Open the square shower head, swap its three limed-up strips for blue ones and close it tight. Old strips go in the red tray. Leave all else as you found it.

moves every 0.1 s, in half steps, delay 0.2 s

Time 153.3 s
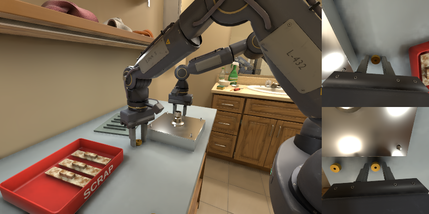C518 R529573423500600500407500537036e600484407 L486573364500600500430500429036e535472318

R503498500 L503498500
hold
hold
hold
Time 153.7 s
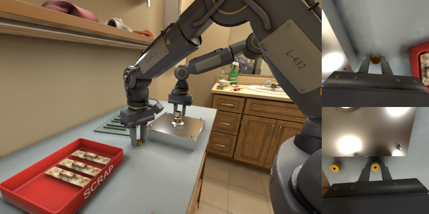C518 R529573424500600500407500537025e600484407 L486573364500600500430500429025e535472318

hold
R502498499500500500493
R502498499500500500504
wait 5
R503482500498498501500 L507478500500494500500
R499464498498492501500 L514458499500480500500
R490448493500470500500 L538450497500444500500
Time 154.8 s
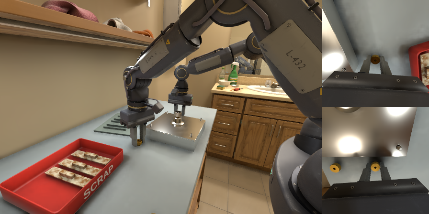C518 R529573423501600500407500537024e600483407 L486572364500600500430500428024e535471318

R478444484500444500500 L561456495500410500500
R470452480500424500500 L571468495500394500500
R465466479500414500500 L572478494502388499500
R462476478501408502500 L574484496502386499500
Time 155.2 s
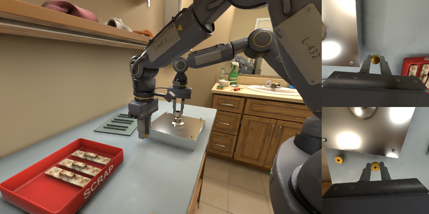C518 R524561421500600500400500500024e599484407 L497562363500600500482500402024e546463317

R463482477501408502500 L574486496500388500500
R463486477500410500500 L574486496500386500500
R469488481500420500500 L571486495502390499500
R483494487498450501500 L571486495500390497500
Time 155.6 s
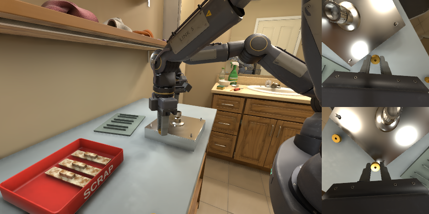C518 R517557417500600500418500443024e593491404 L511560362499600500553500415024e558456316

R496496495 L572486494499390498500
L568486495500396500500
L559488496500408500500e538488487
L536492498500442500500
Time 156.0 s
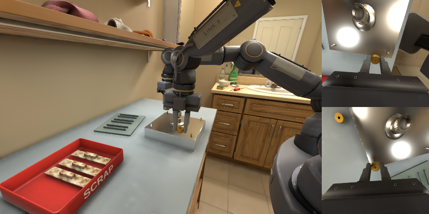C518 R513556415500600500438500421024e591494403 L525557361500600500598500481024e569451314

L513496498
hold
hold
L503500500500500500500
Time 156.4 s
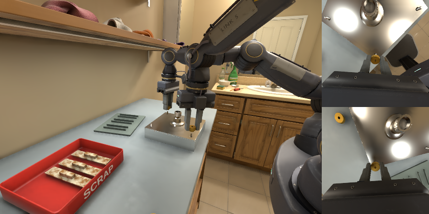C518 R513556414500600500438500421024e591495403 L531556361500600500599500515024e572450312

hold
hold
R503498498
hold
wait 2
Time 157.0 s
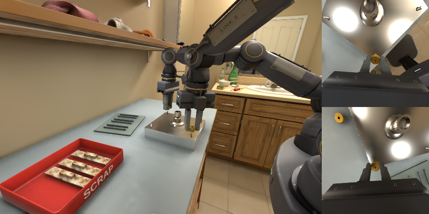C518 R513556414500600500438500421024e591494403 L532556361500600500599500515024e572450312

R503512500 L502510499
R501524502501498502500 L502522499
R502524503 L503522500
R503516500500500500500 L503516500
R502510499 L502508499
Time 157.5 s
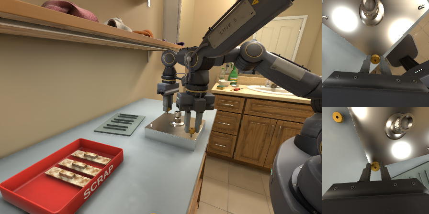C518 R513559415500600500439500421024e591495403 L532559361500600500599500515024e571451315

hold
hold
R502502499500550500500 L502502499500550500500
R502502499500600500500 L502502499500600500500
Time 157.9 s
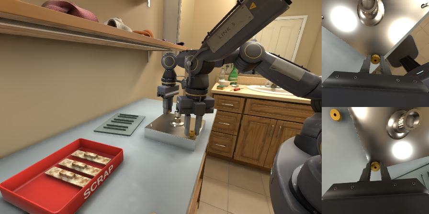C518 R513561415500600500439500421024e591495404 L532561361500600500599500515024e571451316

R500502497500616500500 L502502499500616500500
R500502497500620500500 L502502499500620500500
R502502499500622500500 L502502499500622500500
R502502499500620500500 L500502500500622500500
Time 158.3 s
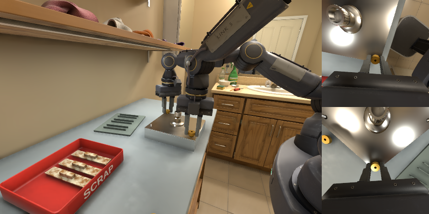C518 R513561415500600500402500478024e590495402 L532561361500600500586500449024e566452311

R503502498500620500500 L500502500500620500500
R503502498500620500500 L500502500501618502500
R503502498500620500500 L500502500501620502500
R503502498500620500500 L500502500501622502500
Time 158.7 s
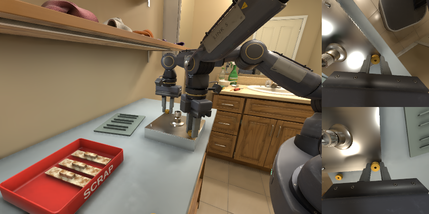C518 R513561415500600500422500563024e590494399 L532561361500600500514500401024e561453307

R503502498500622500500 L500502500501622502500
R503502498500620500500 L500502500501620502500
R503502498500622500500 L500502500501622502500
R503502498500622500500 L501502502500622503500
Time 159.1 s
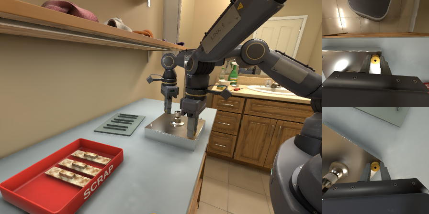C518 R513561415500600500499500600024e589493397 L532561361500600500432500427024e558454304

R503502498500620500500 L501502502500620503500
R502502496500622500500 L501502502500622500500
R502502496498622501500 L501502502500624500500
R502502496498622501500 L501502502501624502500
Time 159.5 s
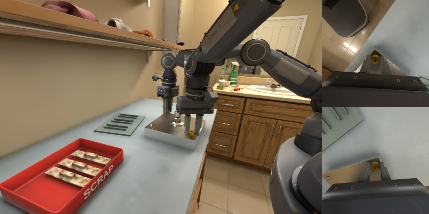C518 R513561415500600501577500563024e589493394 L532561361500600500400500507024e554455302

R502502496500622500500 L501502502501620502500
R502502496500622500500 L503502500501620502500
R502502496498620501500e491504481 L503502500501622502500
R503502498498618501500 L503502500500620500500
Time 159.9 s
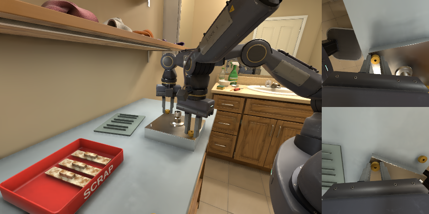C518 R513561415500600501597500477024e588493391 L532561361500600500444500583024e551457300

R503502498500620500500 L503502500500620500500
R503502498500612500510 L503502500501612502510
R502502496500570500500 L503502500500570500500
L503502500500528500500
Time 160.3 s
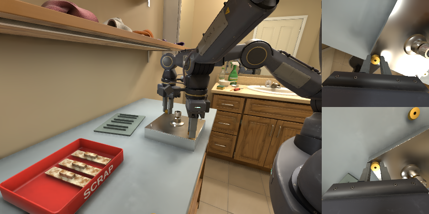C518 R513561415500600500544500410024e587493388 L531561361500600500529500596024e548459297

R503502498500504500500
hold
R503496500
R502496499500492500500 L502496499500492500500
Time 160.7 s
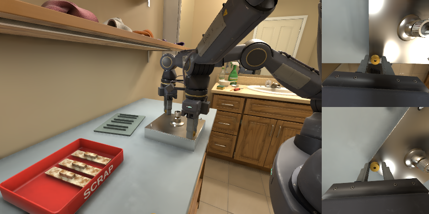C518 R513562415500600500524500403034e586493387 L532561361500600500549500587034e547459297

R503498500500450500500 L502498499500450500500
R503500500498406501500 L503498500500406500500
R503498500498386501500 L503498500500386500500
R503498500500380500500 L503498500500380500500
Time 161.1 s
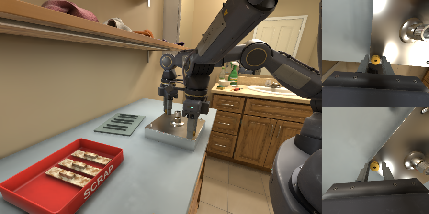C518 R513561414500600500548500412034e587493388 L531561361500600500526500597034e549458298

R503498500500378500500 L503498500500378500500
R503498500500380500500 L503498500500380500500
R503498500500382500500 L502498499500382500500
R504498499500380500500 L502500499500380500500
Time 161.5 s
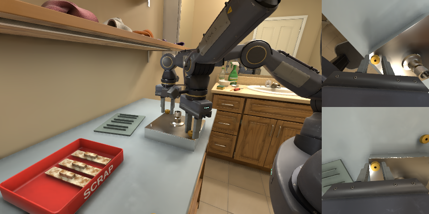C518 R513562415500600500598500482034e588493391 L532561361500600500441500581034e552457300

R504498499500382500500 L503500500500382500500
R503498500500380500500 L503498500500378500500
R503500500500380500500 L503498500500380500500
R502500499500378500500 L503498500500380500500
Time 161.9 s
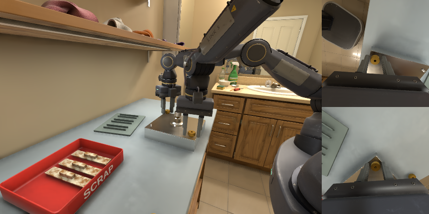C518 R513561415500600500576500565034e589492394 L532561361500600500400500505034e555455303

R503500498500382500500 L502498499500382500500
R504498499500380500500 L502498499502378499500
R503498500500380500500 L503500500502380499500
R503498500500378500500 L503500500500380500500
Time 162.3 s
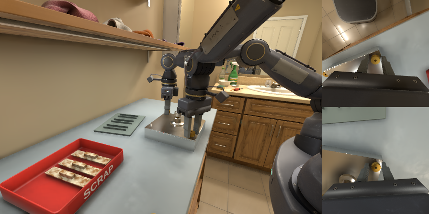C518 R513562415500600500486500599034e590493397 L531561361500600500443500418034e558454305

R503500500500382500500 L503498500500382500500
R503498500500380500500 L503498500500380500500
R502498499500382500500 L502500499500382500500
R502498499500382500500 L502498499502382499500
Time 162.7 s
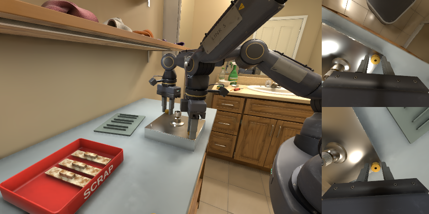C518 R513562415500600500419500559034e590494400 L532561361500600500519500402034e562452309

R503500500500380500500 L502498499502380499500
R503498500500382500485 L503498500500382500485
R503498500500382500500 L503498500500382500500
R502498499501388502500 L503498500500390500500
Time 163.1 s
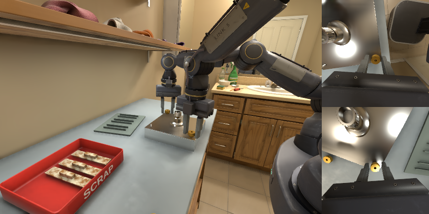C518 R513562415500600500404500474034e590495402 L531561361500600500588500453034e567452312

R503500498501428502500 L502500499500430500500
L502500499500474500500
hold
hold
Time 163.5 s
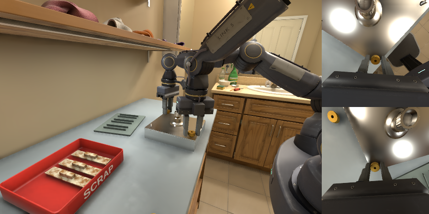C518 R513561415500600501439500421025e591495404 L532561361500600500599500515025e570451315

hold
hold
R502498499500550500500 L502500499500550500500
R502498499500598500500 L502500499500600500500
R502498499498618501500 L502500499500618500500
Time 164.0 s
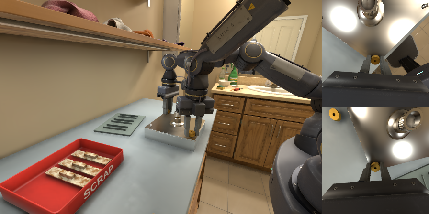C518 R513561415500600501428500431024e591495403 L532561361500600500600500502025e569451315

R502498499498620501500 L502500499498620501500
R503498500500620500500 L502500499501622502500
R503498500500618500500 L500500500501620502500
R504498499500622500500 L500500500500622500500
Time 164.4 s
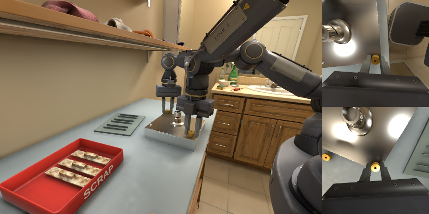C518 R513561415500600500401500511024e590494401 L532561361500600500564500424025e564452310

R504498499500618500500 L500500500500618500500
R503500498500618500500 L500500500501616502500
R503500498500618500500 L500500500501616502500
R503500498500620500500 L500500500501622502500
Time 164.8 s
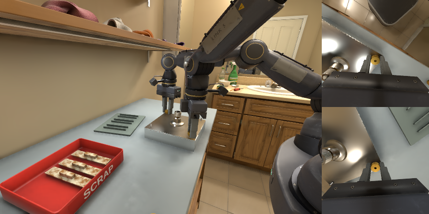C518 R513562415500600500447500585024e590493398 L532561361501600500481500402025e560453307

R503498498500618500500 L501498502501620502500
R503498498500620500500 L501498502501620502500
R503500498500620500500 L501498502501618502500
R503500498500622500500 L502500503501622502500
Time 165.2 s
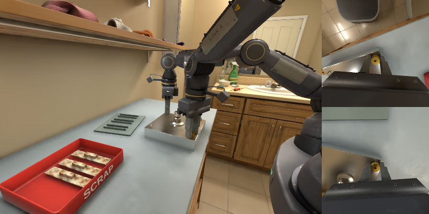C518 R513562415500600500533500594024e589493396 L532561361500600499411500454025e556455304

R503500498500618500500 L502500503501620502500
R503500498500618500500 L502498503501618502500
R502498496500622500500 L502498503501622502500
R502500496500620500500 L504498502500620500500
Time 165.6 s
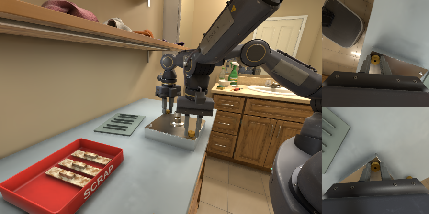C518 R513562415500600500595500533024e588493393 L531561361500600500409500541025e553456301

R502500496500616500500 L504498502500618500500
R502500496501620502500 L504500502501622502500
R502500496501618502500 L504500502500618500500
R502500496498622501500 L504500502500622500500
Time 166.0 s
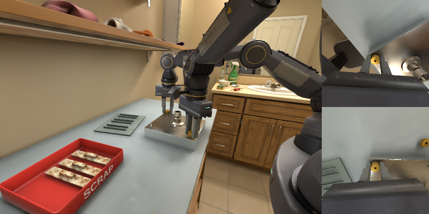C518 R513562415500600501585500447024e587493390 L531561361500600500474500597025e550458299

R502500499498610501510e493508483 L504500502500610500510
R503500498500570500500 L503498500500570500500
R503498498500524500500 L504498499502526499500
R503498498500504500500
